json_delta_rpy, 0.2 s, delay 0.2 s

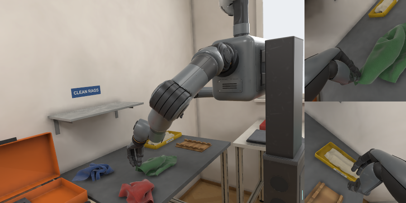R 563 -198 201, -1 0 -100, 100 7 -1, 27, tips 17 25 123, 26 69 125, 6 68 124, -15 69 121. L 438 304 82, 0 -1 -100, -97 23 0, 0, tips 14 -42 124, 23 -47 124, 6 -52 126, -13 -47 121. Base. Camera -297 928 502, 69 -71 -13, -72 -69 -8

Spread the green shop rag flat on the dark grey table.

{"left": {"position": {"x": 32.8, "y": -0.2, "z": -1.5}, "rotation": {"roll": -0.2, "pitch": -0.1, "yaw": -1.3}}}
